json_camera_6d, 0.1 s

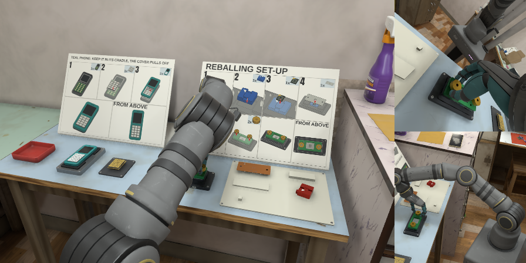R 10 95 814, 1 89 45, -42 41 -81, 26, tips 13 20 105, 20 59 106, 5 59 105. Base. Camera 504, -1 -89 -46
{"arm": {"position": [0.010, 0.095, 0.814], "rotation": [0.906, 0.188, -0.380, -0.424, 0.413, -0.806], "gripper": 0.026, "thumb": [0.013, 0.020, 0.105], "index": [0.020, 0.059, 0.106], "middle": [0.005, 0.059, 0.105]}, "base": [0.000, 0.000, 0.000]}

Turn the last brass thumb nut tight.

{"arm": {"position": [0.010, 0.095, 0.814], "rotation": [0.892, 0.200, -0.405, -0.451, 0.407, -0.794], "gripper": 0.017, "thumb": [0.013, 0.025, 0.105], "index": [0.020, 0.053, 0.106], "middle": [0.006, 0.054, 0.105]}, "base": [0.000, 0.000, 0.000]}
